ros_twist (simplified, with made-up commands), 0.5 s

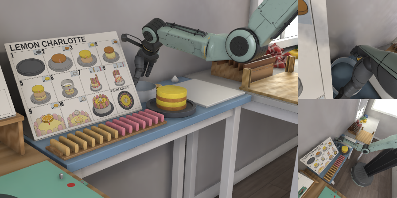R 592 -493 66, 26 -2 -97, -9 -100 0, 115, tips 19 -33 136, 27 145 135, 5 147 135, -16 148 131. Base. Camera 548 978 486, -1 -95 -32, -100 0 2

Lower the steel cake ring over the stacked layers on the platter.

twist: {linear: {x: 0.000, y: -0.001, z: -0.049}, angular: {x: 0.00, y: 0.00, z: 0.00}}
gripper: {position: 0.115}
thumb: {thumb_x: 0.000, thumb_y: 0.000, thumb_z: 0.000}
index: {index_x: 0.000, index_y: 0.000, index_z: 0.000}
middle: {middle_x: 0.000, middle_y: 0.000, middle_z: 0.000}
ring: {ring_x: 0.000, ring_y: 0.000, ring_z: 0.000}
cmd_vel: {linear: {x: 0.000, y: 0.000}, angular: {z: 0.000}}
